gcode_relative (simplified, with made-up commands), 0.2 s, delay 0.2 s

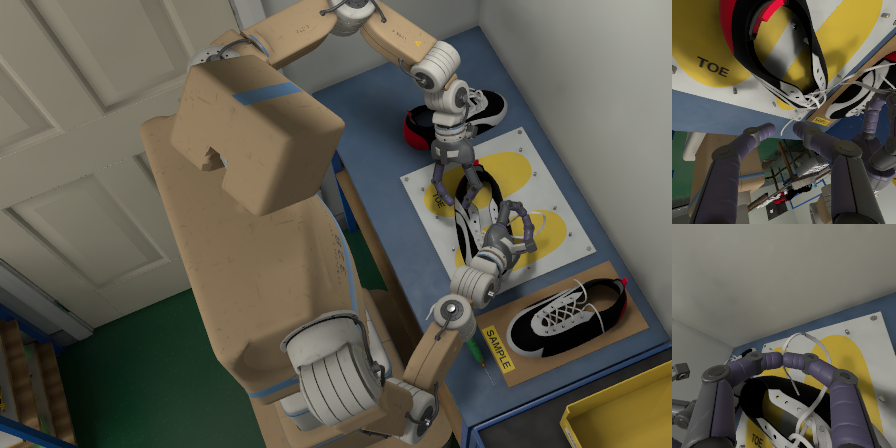R 492 0 130, 77 53 -36, 17 -71 -68, 0, tips 0 -8 130, 0 5 132. L 383 89 118, -15 -55 -82, 63 -69 35, 20, tips 0 19 146, 0 -18 147. Base. Camera 51 -580 1660, 5 43 -90, 92 -37 -12

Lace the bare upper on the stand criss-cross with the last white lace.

T1 G91 G1 X-3.5 Y-2.5 Z-5.0 A2.5 B1.6 C-3.0 S0.0
T2 G91 G1 X-0.3 Y0.2 Z0.1 A0.0 B0.0 C0.0 S20.2
